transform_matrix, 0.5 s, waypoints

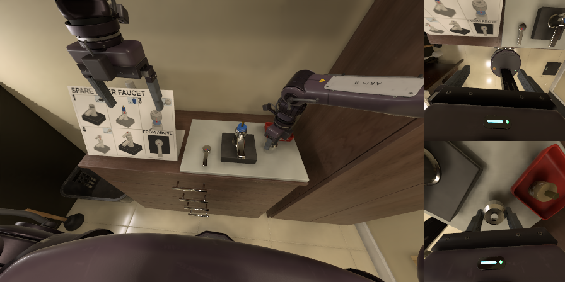R 544 -203 64, 0 0 -100, 70 -71 0, 50. L 383 225 356, 0 0 -100, 0 -100 0, 110. Base. Camera 132 10 558, 62 8 -78, 13 -99 0
right matrix: 0.711 0.703 -0.004 0.544 0.703 -0.711 -0.002 -0.203 -0.004 -0.001 -1.000 0.064; gripper: 0.050
left matrix: 1.000 0.000 -0.002 0.383 0.000 -1.000 0.000 0.225 -0.002 0.000 -1.000 0.356; gripper: 0.110
base: 0.000 0.000 0.000

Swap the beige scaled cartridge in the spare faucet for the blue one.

right matrix: 0.218 0.976 0.002 0.543 0.976 -0.218 0.000 -0.184 0.000 0.002 -1.000 0.178; gripper: 0.041
left matrix: 1.000 0.000 -0.001 0.383 0.000 -1.000 -0.002 0.225 -0.001 0.002 -1.000 0.357
